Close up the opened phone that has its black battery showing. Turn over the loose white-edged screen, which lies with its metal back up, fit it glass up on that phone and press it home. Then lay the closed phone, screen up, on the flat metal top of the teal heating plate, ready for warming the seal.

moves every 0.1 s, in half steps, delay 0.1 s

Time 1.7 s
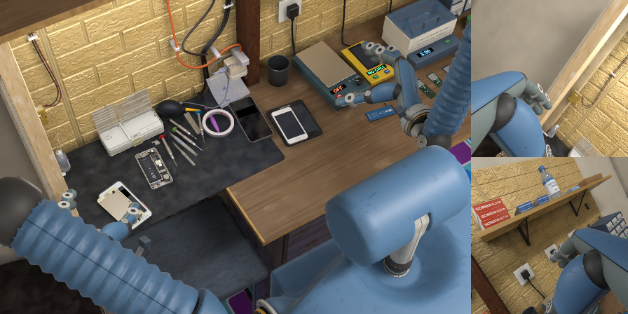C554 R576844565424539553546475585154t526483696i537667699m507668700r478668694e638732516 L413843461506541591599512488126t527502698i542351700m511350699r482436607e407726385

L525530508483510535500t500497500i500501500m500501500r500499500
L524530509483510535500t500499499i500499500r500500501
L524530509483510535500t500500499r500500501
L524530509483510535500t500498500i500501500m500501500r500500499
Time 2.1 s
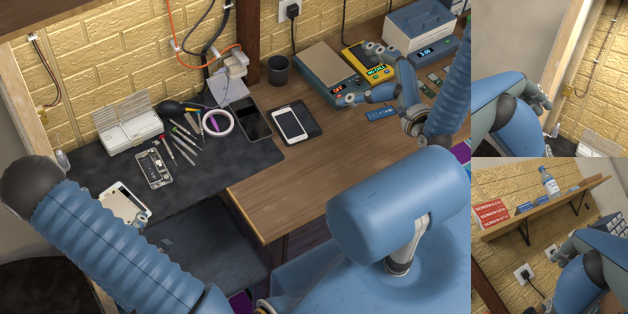C554 R576844565424539553546475585154t526483696i537667699m507668700r478668694e639732516 L417849462501552585593532480124t527502698i542352700m511352700r482435607e413731399

L526530510483512535500t500489501i500506500m500506500r500500496
L526530510483512535500t500497500i500501500m500501500r500500499e551530573
L526530510483512535500t500502499i500497500m500497500r500500502
L524530509483510535500
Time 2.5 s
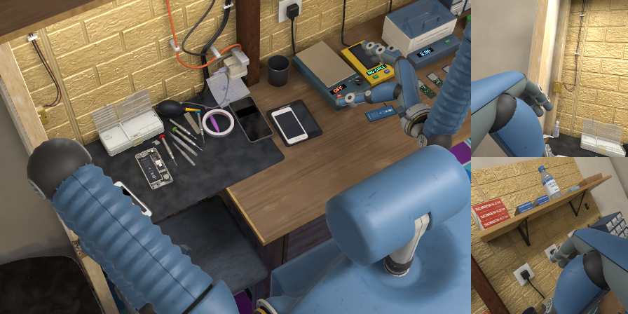C554 R576844565424539553546475585154t526483696i537667699m507668700r478668694e639732516 L421855464494561579581549469115t527495699i542354700m511354700r482435605e420736412

L524532509481510535500r500500501
L524532509483510537500t500501500
L525534508483510537500
L526532510483510535500
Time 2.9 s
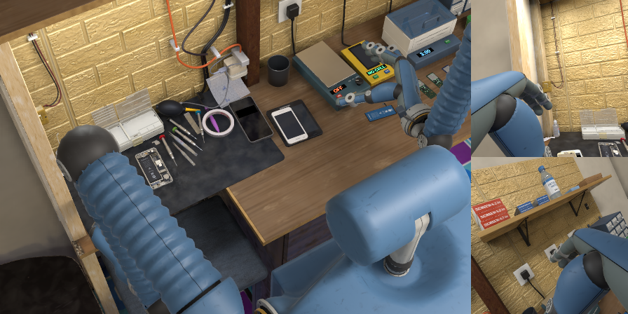C554 R576844565424539553546475585154t526483696i537667699m507668700r478668694e639732516 L425862466484567572566562457123t526499698i542351700m511351699r482435607e430742424

L526532510481510535500
L525532508481510535500
L525532506483510533500
L521528507486508530500
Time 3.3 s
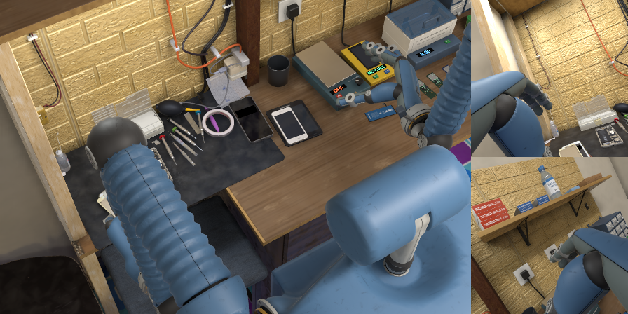C554 R576844565424539553546475585154t526483696i537667699m507668700r478668694e639732516 L429868468473570566548569446123t526500698i542351700m511351699r482435606e440749434

L517522506489506524500
L512514502492506515500
L506508499495504509500
hold
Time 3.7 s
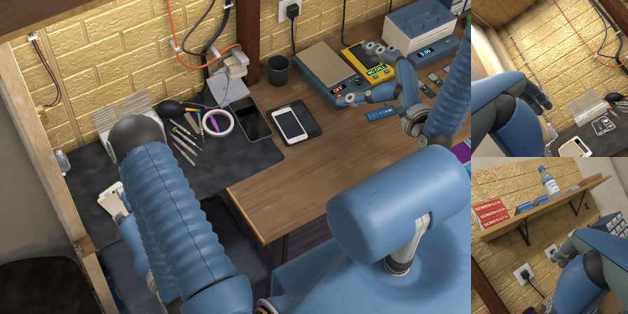C554 R576844565424539553546475585154t526483696i537667699m507668700r478668694e639732516 L432872469466570562535571439123t526500698i542351700m511351699r482435606e448754439

hold
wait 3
L499496496
L499494494
hold
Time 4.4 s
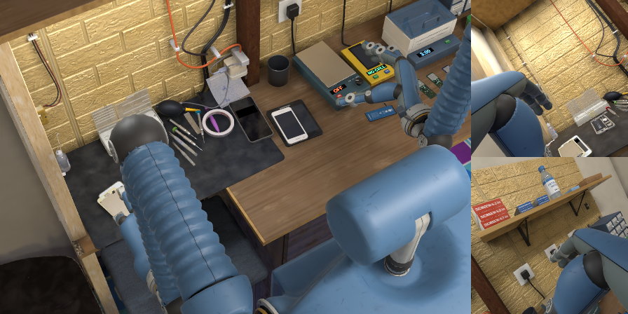C554 R576844565424539552546475585154t526483696i537667699m507668700r478668694e639732516 L432873469465570562534571439123t526500698i542351700m511351699r482435606e449754440

hold
L500498498
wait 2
L500506498
L496518501
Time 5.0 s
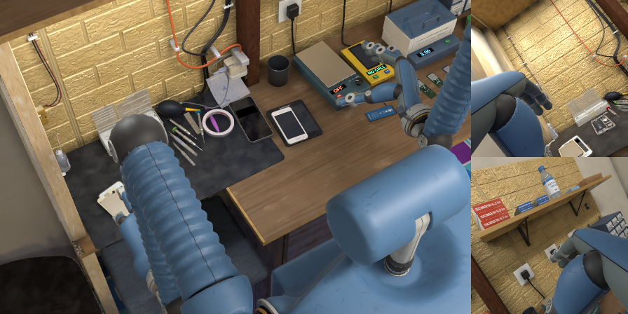C554 R576844565424539552546475585154t526483696i537667699m507668700r478668694e639732516 L432872469465570562534571439123t526500698i542351700m511351699r482435606e449754440

L493542505
L487566510
L484584515
L482588517
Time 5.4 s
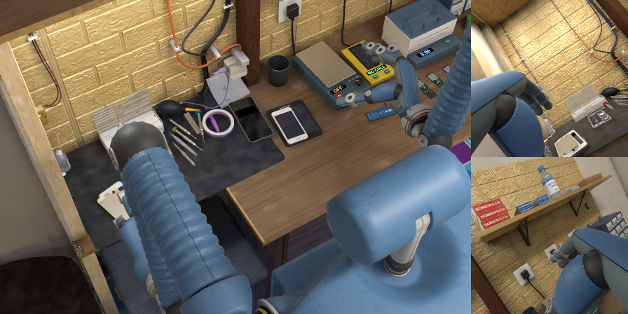C554 R576844565424539552546475585154t526483696i537667699m507668700r478668694e639732516 L431881470465570562534571439123t526500698i542351700m511351699r482435606e448761440

L481580519
L483570519
L481558519
L481550519
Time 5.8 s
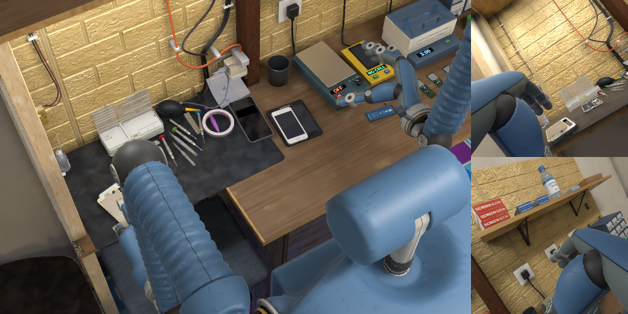C554 R576844565424539552546475585154t526483696i537667699m507668700r478668694e639732516 L427896475466570563534572439123t526500698i542351700m511351699r482435606e447775440

L482538517
L488528512
L493514505
L498506500
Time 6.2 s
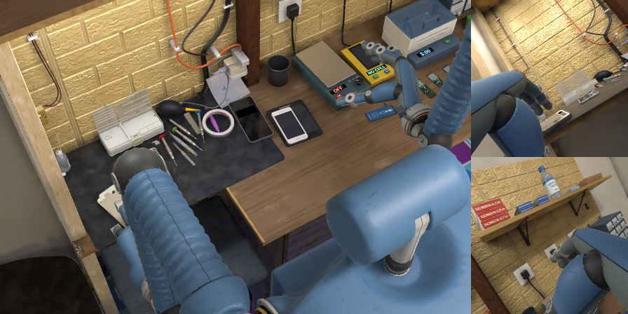C554 R576844565424539552546475585154t526483696i537667699m507668700r478668694e639732516 L424903478466570563534571439123t526500698i542351700m511351699r482435606e446781440

hold
hold
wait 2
L500500498
L500504498
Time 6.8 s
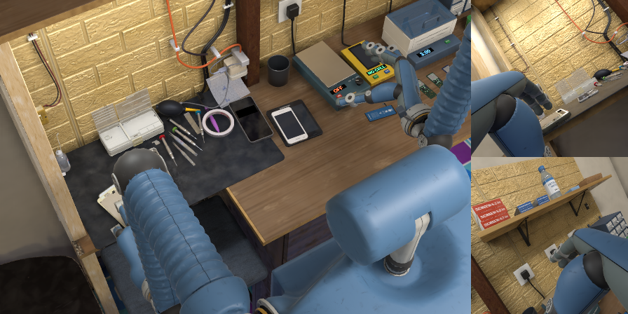C554 R576844565424539552546475585154t526483696i537667699m507668700r478668694e639732516 L424904478465570562534571439123t526500698i542351700m511351699r482435606e446781440

L499508496
L499508496
L499506496
L500506498
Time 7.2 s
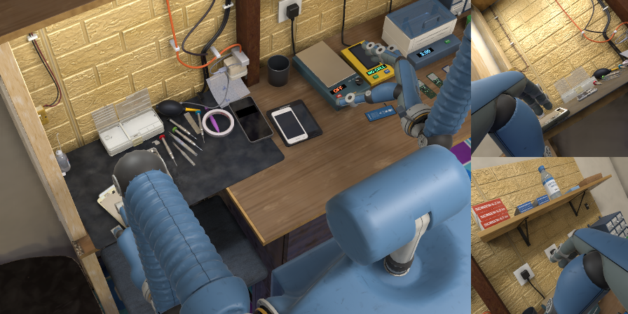C554 R576844565424539552546475585154t526483696i537667699m507668700r478668694e639732516 L424905478465570562534571439123t526500698i542351700m511351699r482435606e446783440

L500508498
L500508498
L500508498
L500506498
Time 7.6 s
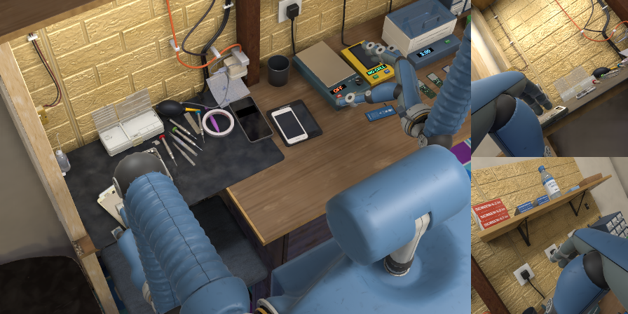C554 R576844565424539552546475585154t526483696i537667699m507668700r478668694e639732516 L424907478465570562534571439123t526500698i542351700m511351699r482435606e446785439

L500506498
L500506498
hold
hold
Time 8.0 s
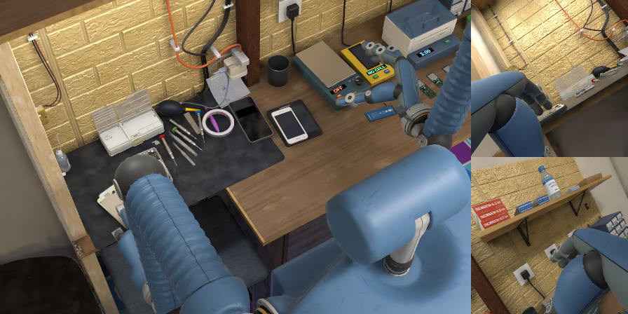C554 R576844565424539552546475585154t526483696i537667699m507668700r478668694e639732516 L424909478465570562534571439123t526500698i542351700m511351699r482435606e446786439

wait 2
L496498501
L495498505
L493498507
L493498507
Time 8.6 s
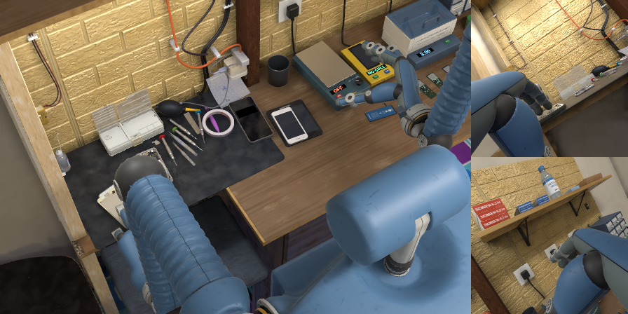C554 R576844565424539552546475585154t526483696i537667699m507668700r478668694e639732516 L424909479465570562534571439123t526500698i542351700m511351699r482435606e446786439

L493498505
L494500503
L498502500
L500504498
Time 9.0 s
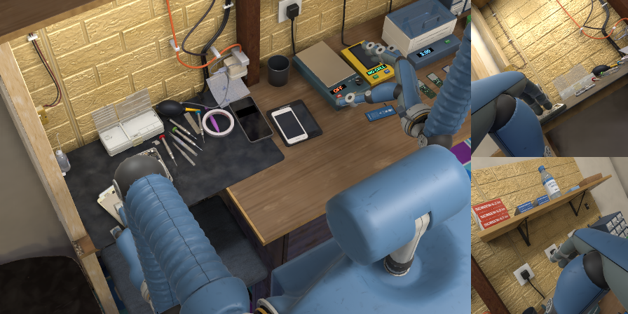C554 R576844565424539552546475585154t526483696i537667699m507668700r478668694e639732516 L423909480465570562534571439123t526500698i542351700m511351699r482435606e446786439

L500506498
L500508498
L500508498
L500496498
